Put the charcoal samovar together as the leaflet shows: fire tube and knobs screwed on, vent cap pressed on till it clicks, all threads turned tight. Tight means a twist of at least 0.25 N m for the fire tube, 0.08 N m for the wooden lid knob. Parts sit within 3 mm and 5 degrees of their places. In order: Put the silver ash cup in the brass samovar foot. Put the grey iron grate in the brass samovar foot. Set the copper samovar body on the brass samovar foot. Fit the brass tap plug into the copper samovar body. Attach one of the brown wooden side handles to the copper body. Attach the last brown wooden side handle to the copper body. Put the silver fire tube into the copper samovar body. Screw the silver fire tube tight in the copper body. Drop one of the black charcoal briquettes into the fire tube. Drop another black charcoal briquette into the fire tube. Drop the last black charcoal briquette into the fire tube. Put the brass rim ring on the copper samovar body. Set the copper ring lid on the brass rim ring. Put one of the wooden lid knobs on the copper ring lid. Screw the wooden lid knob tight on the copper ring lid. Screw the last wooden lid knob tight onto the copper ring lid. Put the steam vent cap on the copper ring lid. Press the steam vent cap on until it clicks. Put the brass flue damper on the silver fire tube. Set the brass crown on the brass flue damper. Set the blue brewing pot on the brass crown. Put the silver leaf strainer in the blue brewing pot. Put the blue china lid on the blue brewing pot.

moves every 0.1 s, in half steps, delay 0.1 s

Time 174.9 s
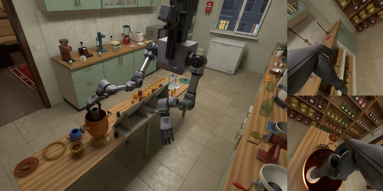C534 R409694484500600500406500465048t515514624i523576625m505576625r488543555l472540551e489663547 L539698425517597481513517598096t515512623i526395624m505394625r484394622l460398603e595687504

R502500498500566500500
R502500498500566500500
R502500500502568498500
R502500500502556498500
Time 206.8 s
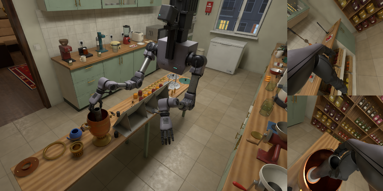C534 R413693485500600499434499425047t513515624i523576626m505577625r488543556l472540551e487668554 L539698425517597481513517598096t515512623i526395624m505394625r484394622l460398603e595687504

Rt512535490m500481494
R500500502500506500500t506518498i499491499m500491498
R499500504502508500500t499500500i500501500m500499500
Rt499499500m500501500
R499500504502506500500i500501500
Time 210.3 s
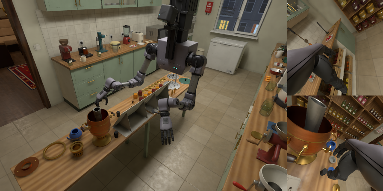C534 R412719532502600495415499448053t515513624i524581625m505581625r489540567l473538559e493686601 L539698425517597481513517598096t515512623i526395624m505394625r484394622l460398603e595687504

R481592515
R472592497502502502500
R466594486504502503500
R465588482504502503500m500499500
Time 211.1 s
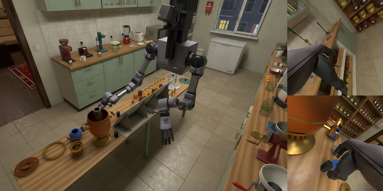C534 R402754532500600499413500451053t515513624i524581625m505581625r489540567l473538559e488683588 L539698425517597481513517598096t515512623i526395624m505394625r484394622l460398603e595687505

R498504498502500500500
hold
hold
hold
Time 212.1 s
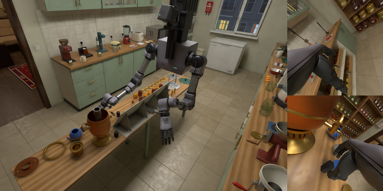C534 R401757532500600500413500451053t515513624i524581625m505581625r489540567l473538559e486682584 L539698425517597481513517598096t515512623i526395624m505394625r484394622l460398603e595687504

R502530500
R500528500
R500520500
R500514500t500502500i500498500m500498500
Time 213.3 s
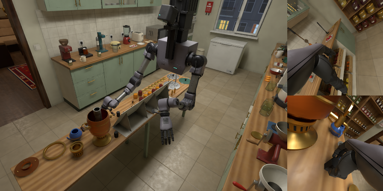C534 R401765532500600500413500451035t515521624i523571625m505570625r489540567l473538559e484680580 L539698425517597481513517598096t515512623i526395624m505394625r484394622l460398603e595687504

Ri500496500m500495500
R500500500t500499500i500496500m500500499
Rt499500500i500501500m500499499
Rt500506499i500499500m500497499r500500499
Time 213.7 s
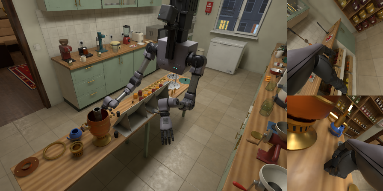C534 R401765532500600500413500451031t515522624i522568625m505567626r489540567l473538559e484679580 L539698425517597481513517598096t515512623i526395624m505394625r484394622l460398603e595687504

Rt501513498i500497499m500494499r500500497l500500498
Rt502516497i499493498m500492498
R500496500t501514497r500500497l500500497
R500490500t501514497i499493498m500491497r500500497
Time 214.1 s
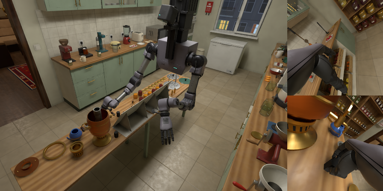C534 R401765532500600500413500451029t515524624i522568625m505567625r489540564l473538558e484679580 L539698425517597481513517598096t515512623i526395624m505394625r484394622l460398603e595687504

R500476500r500500497l500500498
R498460500m500492497r500500497l500500498
R498438498r500500497l500500498
R499422494500498500500
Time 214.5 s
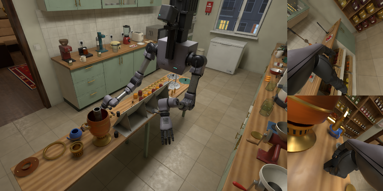C534 R401758532500600500413500452028t515523624i522567625m505566625r489540560l473538555e487682586 L539698425517597481513517598096t515512623i526395624m505394625r484394622l460398603e595687504

R498412489r500501497l500501498
R496402487500498500500
R496398487500496498500
R496394487r500501499l500501498
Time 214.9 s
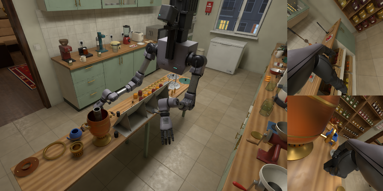C534 R401738529500600500413499450028t515523624i522567625m505566625r488541557l473539553e487683590 L539698425517597481513517598096t515512623i526395624m505394625r484394622l460398603e595687504

R496396487500496500500
R496392485
R496396487500498498500
R495392485500496498500
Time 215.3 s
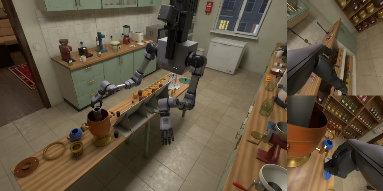C534 R400718527499600500414499448028t515523624i522567625m505566625r488542556l472539551e484682590 L539698425517597481513517598096t515512623i526395624m505394625r484394622l460398603e595687504

R495394485
R496396485500498500500
R496394487500496500500
R496394487
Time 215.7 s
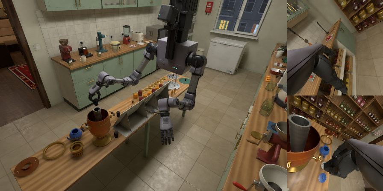C534 R400692524499600499416499446028t515523624i522567625m505566625r488542556l472539551e476676583 L539698425517597481513517598096t515512623i526395624m505394625r484394622l460398603e595687504

R496396485500496498500
R499400482500496498500
R502418474500492500500
R511442461500488500500
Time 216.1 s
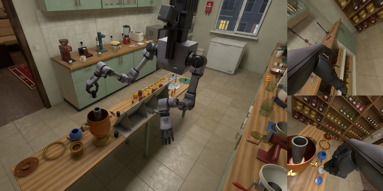C534 R399670520500600499417499444028t515523624i522567625m505566625r488542556l472539551e470668574 L539698425517597481513517598096t515512623i526395624m505394625r484394622l460398603e595687504

R520474443500482500500
R529502426500474500500
R535522415500470500500
R538530409500470500500
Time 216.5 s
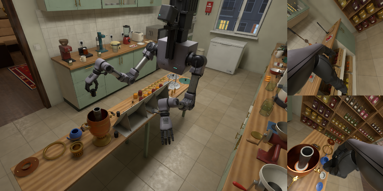C534 R404666507500600500428500431028t515523624i522567625m505566625r488542556l472539551e474664562 L539698425517597481513517598096t515512623i526395624m505394625r484394622l460398603e595687504

R535530415500472500500
R531528426500474500500
R524522441500480500500
R517514460498486500500
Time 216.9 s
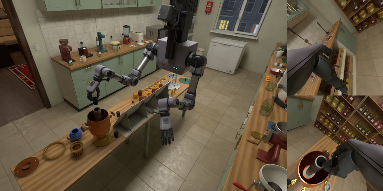C534 R411672491500600500442500419028t515523624i522567625m505566625r488542556l472539551e478662555 L539698425517597481513517598096t515512623i526395624m505394625r484394622l460398603e595687504

R510508477
hold
hold
hold
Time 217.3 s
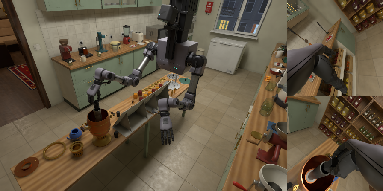C534 R413674485501600500447500415028t515523624i522567625m505566625r488542556l472539551e480661552 L539698425517597481513517598096t515512623i526395624m505394625r484394622l460398603e595687504

hold
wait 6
R498502500502498500500
R498506500
R498508500504500503500
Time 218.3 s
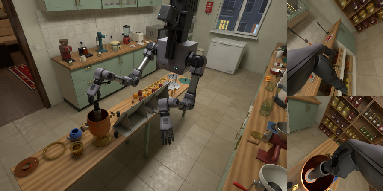C534 R413674485500600500448500415028t515523624i522567625m505566625r488542556l472539551e480661552 L539698425517597481513517598096t515512623i526395624m505394625r484394622l460398603e595687504

R498512498i500495499m500491496r500501499l500501500
R500512498504500501500
R500510500
R498508500
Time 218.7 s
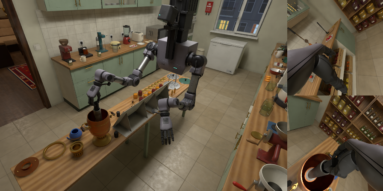C534 R413677485499600503448502415028t515523624i522567625m505566625r488543555l472540551e481661551 L539698425517597481513517598096t515512623i526395624m505394625r484394622l460398603e595687504

R498508500
R500508500
R500510500
R500510500
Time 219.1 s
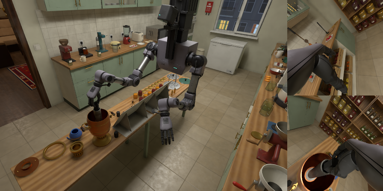C534 R413679485499600503448502415028t515523624i522567625m505566625r488543555l472540551e481662552 L539698425517597481513517598096t515512623i526395624m505394625r484394622l460398603e595687504

R500510500
R500508500
R500508500
R500510500
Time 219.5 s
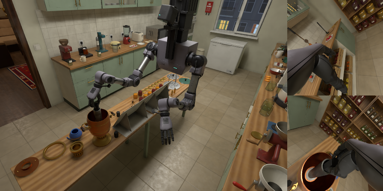C534 R413681485499600503448502415028t515523624i522567625m505566625r488543555l472540551e481662552 L539698425517597481513517598096t515512623i526395624m505394625r484394622l460398603e595687504

R500510500
R500510500
R500508500
R500508500
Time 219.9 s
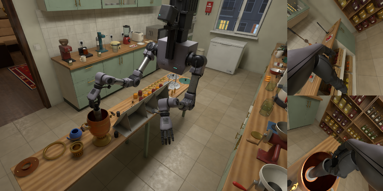C534 R413683485500600503448502415028t515523624i522567625m505566625r488543555l472540551e482663553 L539698425517597481513517598096t515512623i526395624m505394625r484394622l460398603e595687504

R500508500
R500508500
hold
hold
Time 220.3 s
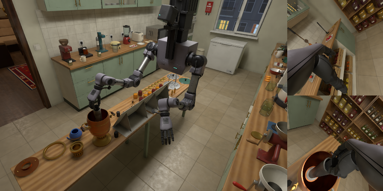C534 R413685485499600503448502415028t515523624i522567625m505566625r488543555l472540551e482664553 L539698425517597481513517598096t515512623i526395624m505394625r484394622l460398603e595687504

R500500500
hold
Rt501512498i500496500m500493498
Rt500505499i500498500m500497499
Rt500499500i500500499m500501500
Ri500501500
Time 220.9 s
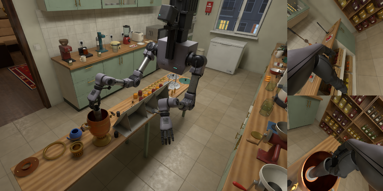C534 R413685485499600503448502415029t515523624i522568626m505566625r488543555l472540551e482664553 L539698425517597481513517598096t515512623i526395624m505394625r484394622l460398603e595687504

Rt500499500i500501500m500501500
Ri500501500
Rt500498500i500503500m500502500
Rt500496500i501506500m500507500r500498504l500499503
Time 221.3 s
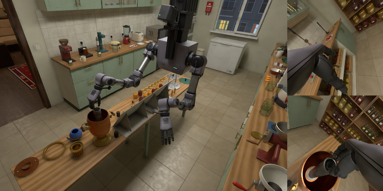C534 R413685485499600503448502415032t515521624i522569625m505567625r488543555l472540551e482664553 L539698425517597481513517598096t515512623i526395624m505394625r484394622l460398603e595687504

Rt500497500m500507500r500497506l501498505
Rr500498508l501498506
Ri500502500l500499505
R500494500i500501500m500501500r500500504
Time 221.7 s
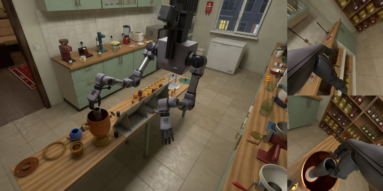C534 R413685485499600503448502415041t515518624i523575625m505575625r489540562l473538557e482664553 L539698425517597481513517598096t515512623i526395624m505394625r484394622l460398603e595687504

R500486500r500500503l500500502
R501476504
R502470511t500499500i500501500m500501500
R509474528498502500500t500496500i500505500m500505500
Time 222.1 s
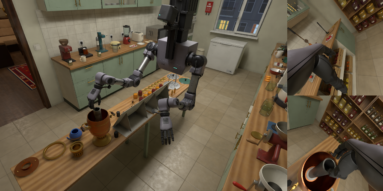C534 R413681485499600503448502415042t515518624i523575625m505575625r489540566l473538559e481663553 L539698425517597481513517598096t515512623i526395624m505394625r484394622l460398603e595687504

R516486545496502499500t500495500m500506500
R523506567494504499500i500504500m500504500
R526520582492504501500
R529532588492504501500
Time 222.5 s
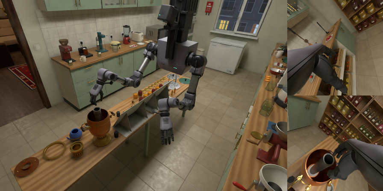C534 R417679497499600499446498416052t515514624i523580625m505581625r489540566l473538559e484673565 L539698425517597481513517598096t515512623i526395624m505394625r484394622l460398603e595687504

R529540588492506499500
R528550582494508497500
R526560575498510498500
R521570565500512498500
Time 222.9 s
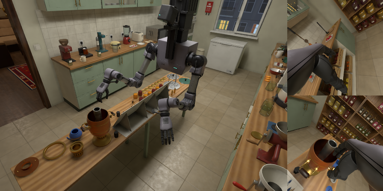C534 R423689515499600494441494419052t515513624i524580625m505581625r489540566l473538559e490684587 L539698425517597481513517598096t515512623i526395624m505394625r484394622l460398603e595687504

R520578558502514498500
R520584560502516498500
R520584558502516498500
R520582558502514500500
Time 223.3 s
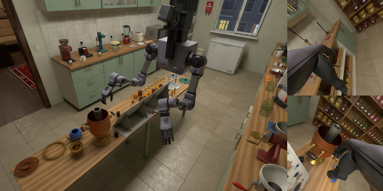C534 R428706529499600495433496426052t515513624i524580625m505581625r489540566l473538559e499689603 L539698425517597481513517598096t515512623i526395624m505394625r484394622l460398603e595687504

R520584558502514500500
R520582558502514500500
R522584559502516498500
R521582556502516498500
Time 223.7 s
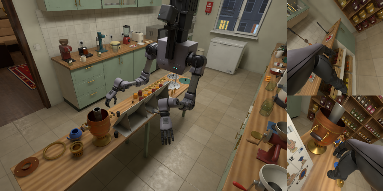C534 R432724542499600497425497434052t515513624i524580625m505581625r489540566l473538559e509689616 L539698425517597481513517598096t515512623i526395624m505394625r484394622l460398603e595687504

R520584558504514501500
R521580556504514501500
R523582557502514498500
R519576552502514500500
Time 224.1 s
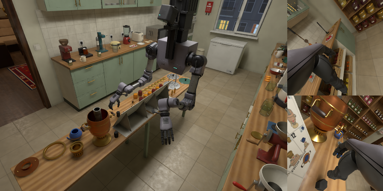C534 R437742554500600499418499443052t515513624i524580625m505581625r489540566l473538559e517688625 L539698425517597481513517598096t515512623i526395624m505394625r484394622l460398603e595687504

R515562545502512500500
R513546533500508500500
R508530522500506500500
R504514511
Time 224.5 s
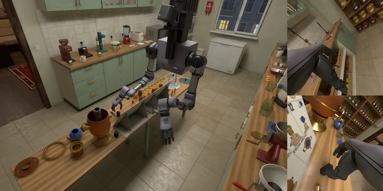C534 R440755563500600500414500449052t515513624i524580625m505581625r489540566l473538559e521688628 L539698425517597481513517598096t515512623i526395624m505394625r484394622l460398603e595687504

hold
hold
hold
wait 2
R498504500
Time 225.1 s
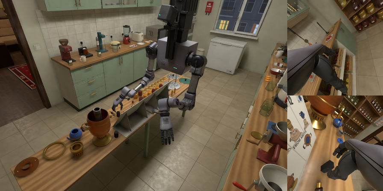C534 R440756564500600500413500450052t515513624i524580625m505581625r489540566l473538559e521688628 L539698425517597481513517598096t515512623i526395624m505394625r484394622l460398603e595687504

R498510500
R500520500
R500528500
R500530500500498500500
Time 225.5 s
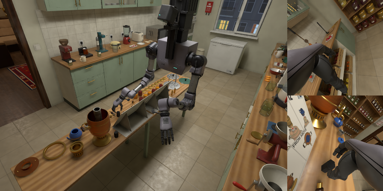C534 R440760564500600500413500450052t515513624i524580625m505581625r489540566l473538559e520688627 L539698425517597481513517598096t515512623i526395624m505394625r484394622l460398603e595687504

R498528500
R500520498
R500514498t500503500i500498500m500498500
Rt500506500i500495500m500495500
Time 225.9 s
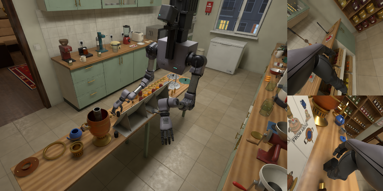C534 R440765564500600500414500449052t515514624i524580625m505580625r489540566l473538559e520689624 L539698425517597481513517598096t515512623i526395624m505394625r484394622l460398603e595687504

R500502502502498500500m500495500
Rt500505500i500495500m500495500
R500500500500500500500t500504500i500495500m500495500
Rt500504500i500495500m500495500
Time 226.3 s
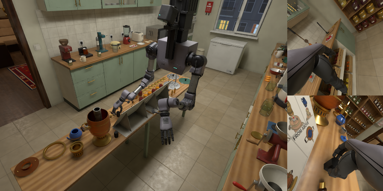C534 R440765564500600501414500449039t515520624i523574625m505574625r489540566l473538559e520689624 L539698425517597481513517598096t515512623i526395624m505394625r484394622l460398603e595687504

Rt500504500i500495500m500495500
Rt500504500i500495500m500495500
Rt500505500i500495500m500495500
R500498500500502500500t500500499i500495500m500495500
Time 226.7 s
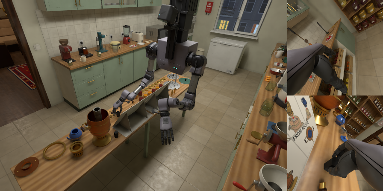C534 R440765564500600500414500449031t515523625i522569625m505568626r489540566l473538559e520689624 L539698425517597481513517598096t515512623i526395624m505394625r484394622l460398603e595687504

Rt500504499i500499500m500499499
R500500500t501511498i500497499m500497498r500500498l500500498
Rt501517496i500496498m500496497r500500497
Ri500494498m500494498l500500497
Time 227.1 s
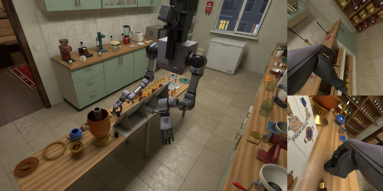C534 R440765564500600500414500449029t515525624i522568625m505568625r489540564l473538558e520689624 L539698425517597481513517598096t515512623i526395624m505394625r484394622l460398603e595687504

R500492500i499492498m500492498r500500497
R500484500t501513497r500500497l500500498
R498468498l500500498
R495454491t502514497r500500497l500500498
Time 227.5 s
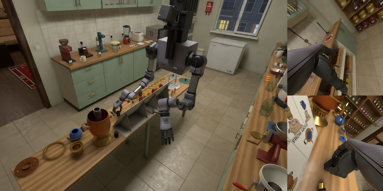C534 R440761564500600500414500449028t515525624i522568625m505568625r489540561l473538555e520688626 L539698425517597481513517598096t515512623i526395624m505394625r484394622l460398603e595687504

R489440480
R485430469r500501497l500501498
R479418458500502500500
R474418451
